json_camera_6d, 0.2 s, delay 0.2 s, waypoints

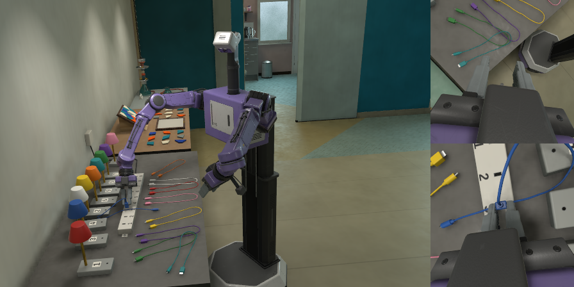R -414 276 1775, 8 97 -24, -100 7 -6, 16. L -27 167 1354, -38 56 74, 72 -32 61, 40. Base. Camera 1757, -4 -93 -36
{"right": {"position": [-0.414, 0.276, 1.775], "rotation": [0.039, -0.243, -0.969, -0.996, 0.071, -0.058], "gripper": 0.016}, "left": {"position": [-0.027, 0.167, 1.354], "rotation": [-0.581, -0.765, 0.277, 0.719, -0.324, 0.614], "gripper": 0.040}, "base": [0.000, 0.000, 0.000]}

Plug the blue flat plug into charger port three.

{"right": {"position": [-0.414, 0.283, 1.778], "rotation": [0.036, -0.237, -0.971, -0.996, 0.072, -0.054], "gripper": 0.000}, "left": {"position": [-0.027, 0.167, 1.354], "rotation": [-0.578, -0.767, 0.278, 0.721, -0.321, 0.614], "gripper": 0.040}, "base": [0.000, 0.000, 0.000]}
